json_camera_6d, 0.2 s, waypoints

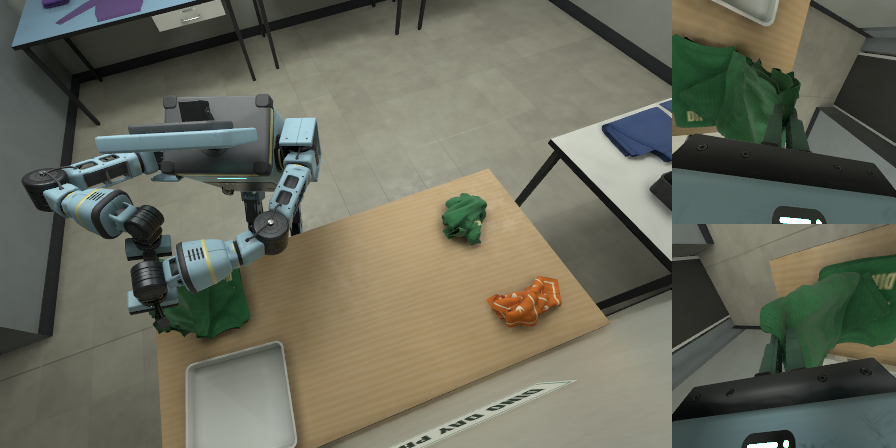R -566 129 955, -31 64 70, 88 -9 47, 7. L -511 254 883, -33 59 74, -88 9 -47, 7. Base. Camera 1131, -7 -49 -87
{"right": {"position": [-0.566, 0.129, 0.955], "rotation": [-0.360, -0.765, 0.534, 0.879, -0.087, 0.468], "gripper": 0.007}, "left": {"position": [-0.511, 0.254, 0.883], "rotation": [0.345, 0.805, -0.484, -0.878, 0.094, -0.469], "gripper": 0.007}, "base": [0.000, 0.000, 0.000]}

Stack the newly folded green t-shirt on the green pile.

{"right": {"position": [-0.580, 0.140, 0.962], "rotation": [-0.362, -0.764, 0.534, 0.871, -0.072, 0.487], "gripper": 0.006}, "left": {"position": [-0.522, 0.265, 0.890], "rotation": [0.345, 0.804, -0.484, -0.867, 0.076, -0.492], "gripper": 0.004}, "base": [0.000, 0.000, 0.000]}
